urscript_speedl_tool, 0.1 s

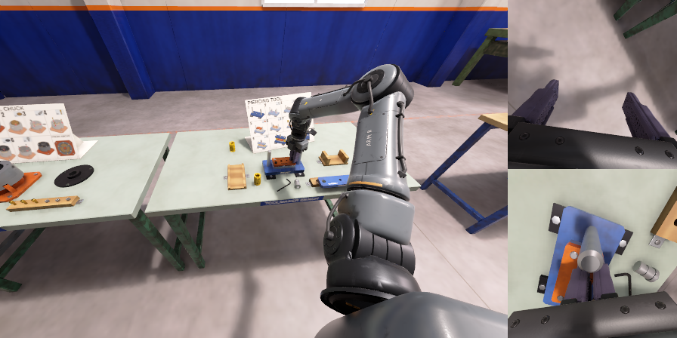R 203 550 665, 0 100 1, 60 0 -80, 11. L -356 762 -75, -14 94 31, 61 -16 78, 94. Base. Head -73 43. Camera 1506, 0 68 73, 100 0 0

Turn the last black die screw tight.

speedl(in_tool([0.002, -0.002, 0.000, 0.03, 0.01, 2.02]), a=5) # right
rq_move(255) # right
speedl(in_tool([0.000, 0.000, 0.000, 0.00, 0.00, 0.00]), a=5) # left
rq_move(0) # left
set_base([0.000, 0.000, 0.00])
set_head([0.00, 0.00])
